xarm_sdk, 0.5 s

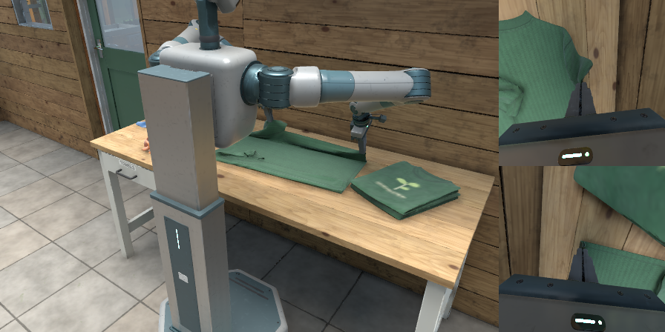R 658 -313 875, 37 2 -93, -93 -6 -37, 2. L 633 161 933, 38 3 -93, 92 7 38, 3. Base. Camera -888 -863 1648, 70 54 -47, 59 -80 -3
right.set_servo_cartesian([657.7, -313.2, 874.8, -158.0, -0.2, -86.1])
right.set_gripper_position(12)
left.set_servo_cartesian([633.5, 161.5, 933.4, 157.8, 0.0, 94.1])
left.set_gripper_position(17)
base.move(0.0, 0.0, 0.0)

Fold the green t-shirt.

right.set_servo_cartesian([630.6, -314.9, 871.1, -150.6, -0.1, -86.1])
right.set_gripper_position(0)
left.set_servo_cartesian([577.5, 157.3, 926.8, 150.5, -0.2, 94.0])
left.set_gripper_position(0)
base.move(0.1, 0.0, 0.0)
